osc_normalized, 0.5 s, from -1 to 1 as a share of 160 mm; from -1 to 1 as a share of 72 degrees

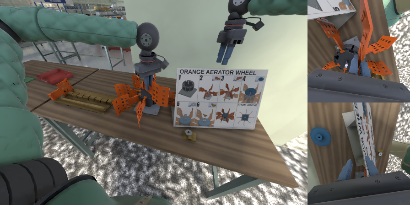R 709 -147 298, -14 -4 -99, -96 -25 15, 40. L 548 169 196, 0 1 -100, -80 60 0, 7. Base. Camera 142 24 475, 72 21 -66, 28 -96 0

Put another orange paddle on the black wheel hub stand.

[0.000, -0.003, 0.000, 0.000, 0.000, 0.000, 0.28, 0.013, -0.185, -0.183, 0.005, -0.004, -0.090, 1.00, 0.000, 0.000, 0.000]
